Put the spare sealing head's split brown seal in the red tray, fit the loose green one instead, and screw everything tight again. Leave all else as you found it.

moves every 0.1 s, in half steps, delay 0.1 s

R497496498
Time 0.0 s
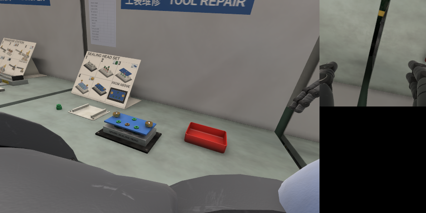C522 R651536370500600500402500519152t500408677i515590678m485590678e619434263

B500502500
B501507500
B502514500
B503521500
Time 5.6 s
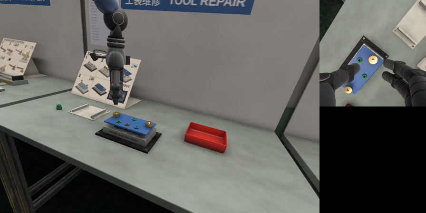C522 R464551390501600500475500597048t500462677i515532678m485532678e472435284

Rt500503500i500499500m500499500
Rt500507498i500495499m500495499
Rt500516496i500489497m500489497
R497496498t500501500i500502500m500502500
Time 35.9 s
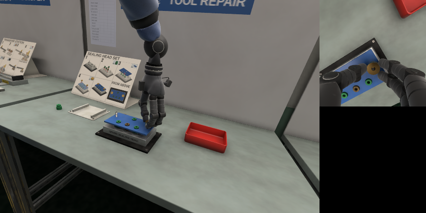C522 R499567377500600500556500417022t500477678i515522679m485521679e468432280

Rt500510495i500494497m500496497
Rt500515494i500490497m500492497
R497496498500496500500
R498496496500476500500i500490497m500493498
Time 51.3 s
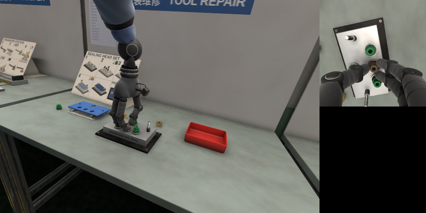C522 R479572377500600500442500419012t500482676i515517678m485516678e478447274

Rt500499500i500499500m500494500
Rt500499500m500494500
Rt500502499i500497499m500498499
Rt500506498i500495498m500497498
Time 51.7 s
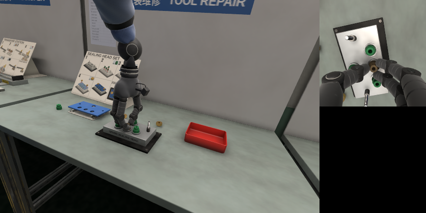C522 R479572377500600500442500419009t500482677i515516679m485511679e478446274

Rt500509497i500493497m500495497
Rt500507498i500494498m500496498
hold
R498490499
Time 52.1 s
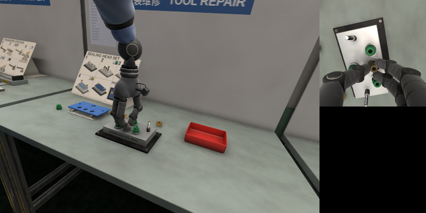C522 R479572377500600500442500419006t500484676i515514678m485511678e478447274

R498482499
R498468499t500506498i500494498
R498454499m500496499
R513450501500508500500
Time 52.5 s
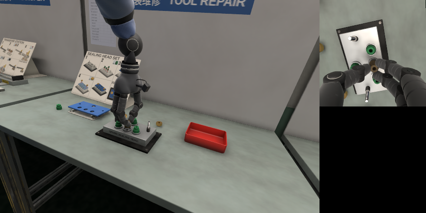C522 R479567377500600500442500419006t500485677i515515678m485511678e477445273

R537454504500516500500m500495498
R566466507500526500500i500493498
R588478509500534500500t500507497
R595490509500538500500i500493497
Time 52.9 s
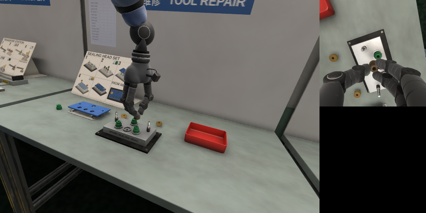C522 R490559378500600500430500429005t500485677i515514678m485510678e475442272

R597494510501540498500t500508497
R595496509501540498500i500492497m500495498
R597496510499540497500
R597496510499540497500
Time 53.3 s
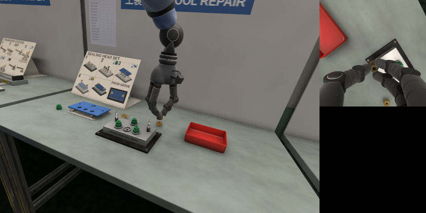C522 R512558381499600500412499453005t500485676i515514678m485510678e477444277

R594496510499538497500e509504550
R597498510501538498500e499490563
R596496511502540497500e504500563
R597498510500540496500e515522560
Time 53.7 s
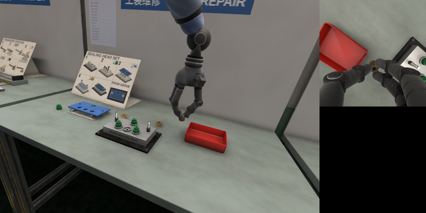C522 R535558383499600500402499481005t500485676i515514678m485510678e478444289

R598504508499538497500
R590518510501536498500
R583532510502534497500
R556538504500524496500
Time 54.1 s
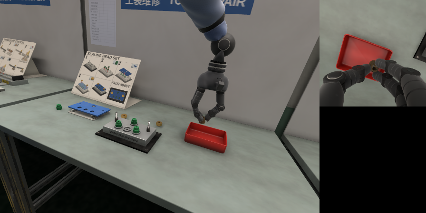C522 R556561386499600500401499510005t500485676i515514678m485510678e482449302

R528536500499512497500
R507522500
R498506499
hold
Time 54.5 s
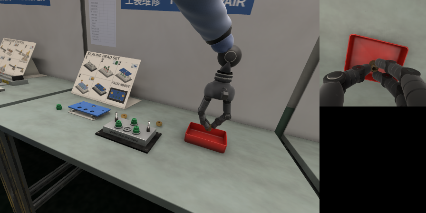C522 R562568387499600499402499519005t500485676i515514678m485510678e485456308

R496496500501500498500
hold
R498498499
R496504495
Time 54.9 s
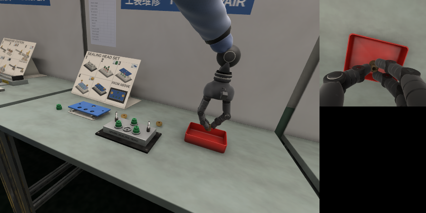C522 R562568387500600500402500519005t500485676i515514678m485510678e485456307

R492514493
R492528493
R493540496
R497542498
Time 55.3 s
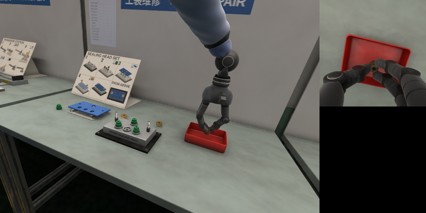C522 R561574386500600500402500519005t500485676i515514678m485510678e486458306

R499534497
R497518498
hold
hold
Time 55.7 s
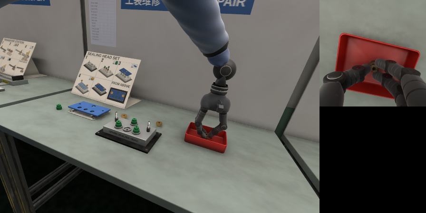C522 R561580386500600500402500519005t500485677i515514678m485510678e488461305

hold
Rt500497499i500503500m500503500
hold
Rt500497499
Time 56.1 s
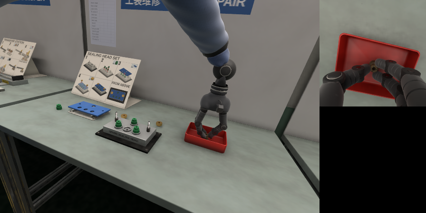C522 R561580386500600500402500519007t500483676i515514678m485510677e488461305

Rt500497499i500503500m500503500
Rt500495500i500504500
Rt500494501i500505501m500503500
hold
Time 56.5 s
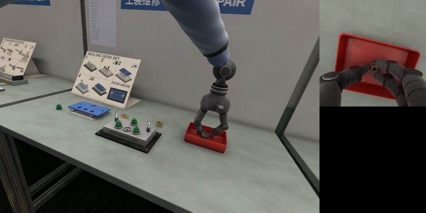C522 R561580386500600500402500519013t500479675i515516677m485512677e488462305

Rt500497501i500501501m500503500
Rm500503500
Rm500504500
Rt500499500m500504500
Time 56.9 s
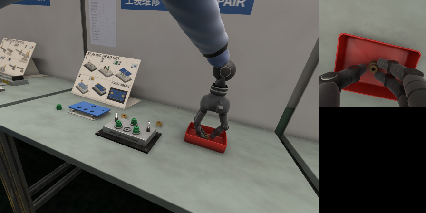C522 R561580386500600500402500519019t500475676i515519678m485515677e488462305

Rm500505501
Rm500505501
Rm500505501
R498496496m500505501
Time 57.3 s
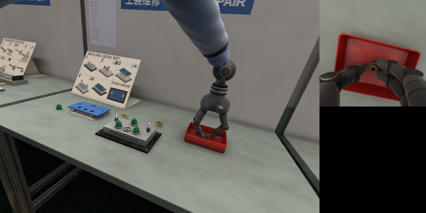C522 R561580386500600500402500519022t500475676i515518678m485520677e488462305

R498494496
hold
hold
hold
R497476498t500501500i500505500m500499500
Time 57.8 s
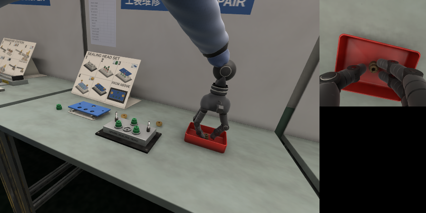C522 R561580386500600500402500519024t500475676i515518678m485524678e488461305

R491456499
R462452505500498500500
R430462511500494500500
R410476518500492500500
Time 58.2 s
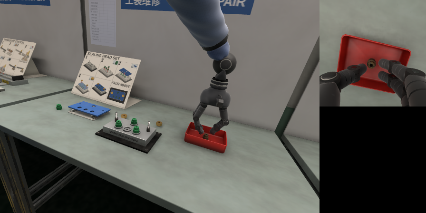C522 R558574386500600500402500518025t500475676i515523678m485523678e486458303

R399490521500492500500
R392498521499490502500
R393498519499490502500
R394496520499492502500
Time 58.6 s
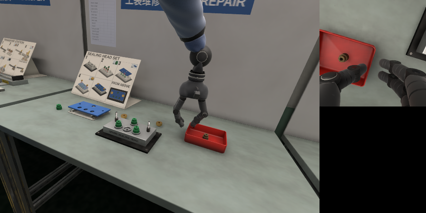C522 R536571391501600500401501511025t500476676i515523678m485523678e484454296

R392496521501492503500
R392498521501490503500
R394498520501490503500
R393498519499492502500
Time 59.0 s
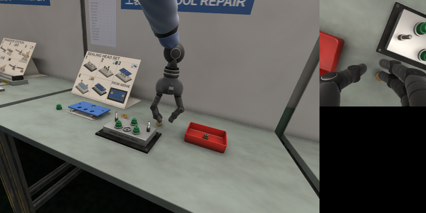C522 R513571395501600500400501505025t500476676i515523678m485523678e483451293

R393496519499492502500
R393496522501490503500
R393496522501490503500
R393498519501492503500
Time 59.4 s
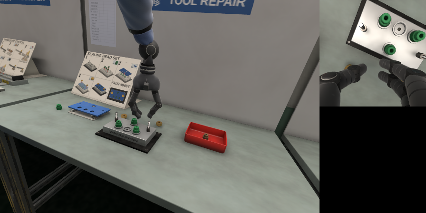C522 R490571400501600500400501498025t500476676i515523678m485523678e482449296

R392498521501492503500
R393496522501490503500
R393496522501490503500
R393498522501492503500
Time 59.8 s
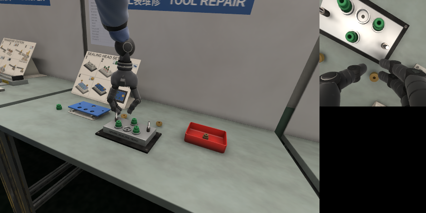C522 R466571405501600500400501491025t500476676i515523678m485523678e479445303

R392498521501492503500
R392498521501490503500
R393496522502490501500
R392496524501490503500
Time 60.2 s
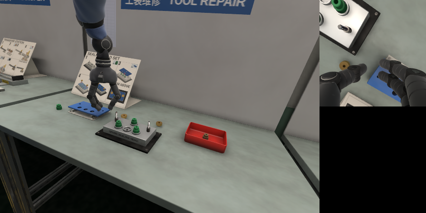C522 R443571409501600500401501484025t500476676i515523678m485523678e473439314

R393496522501492503500
R392498521501492503500e486504562
R392498521501490503500e494518564
R392498524501490503500e495524570
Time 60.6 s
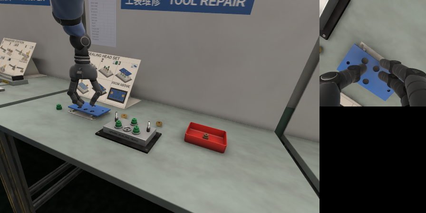C522 R419571414501600500403501478025t500476676i515523678m485523678e466434328

R392496524501492503500e493528573
R393498522501492503500e494536576
R399500521501492503500e493540577
R418504516501492503500e496540565
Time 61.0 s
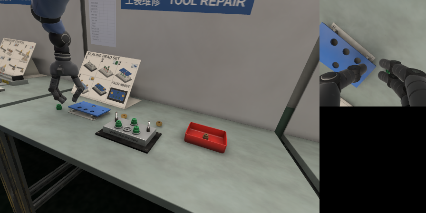C522 R396571419501600500404501471025t500476676i515523678m485523678e462438345

R443506510e494526545
R469504505e498514522
hold
hold
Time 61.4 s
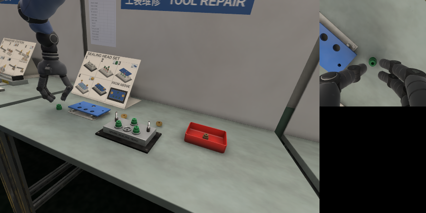C522 R383572422501600500405501468025t500476676i515523678m485523678e459442356

hold
hold
hold
R501510498
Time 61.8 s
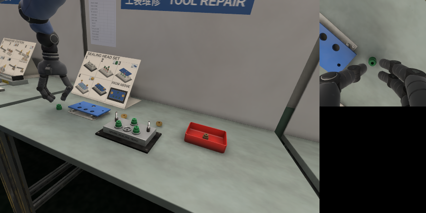C522 R383572422500600500405500468025t500476676i515523678m485523678e460443356

R504524500
R503534499
R500536500
R498522499
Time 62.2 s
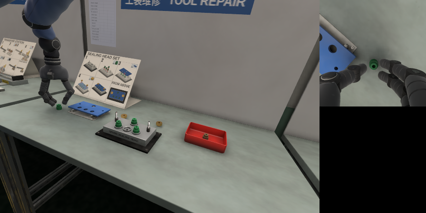C522 R384579422500600500405500468025t500476676i515523678m485523678e460445358

hold
R498498496
hold
hold
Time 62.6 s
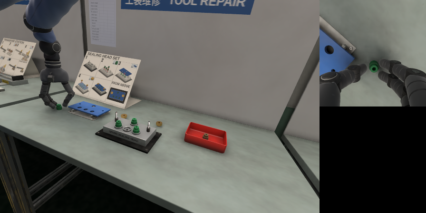C522 R384581422500600500405500468025t500476676i515523678m485523678e461446360

hold
hold
R498498499
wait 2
Rt500504500i500495500m500496500
R497498498m500495500
Rt500505500i500495500m500495500
Rt500504500i500494500m500495500
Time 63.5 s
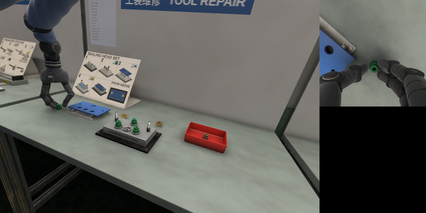C522 R384581422500600500405500468018t500479676i515520678m485520678e461447360

Rt500504500i500494500m500495500
Rt500504500i500494500m500495500
Rt500504500i500494500m500495500
Rt500499500i500499499m500495500
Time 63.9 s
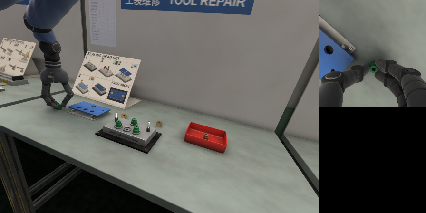C522 R384581422500600500405500468010t500482677i515515679m485515678e461447360

Rm500494500
Rm500494500
Rt500503499i500497499m500498499
Rt500507498i500495499m500497498
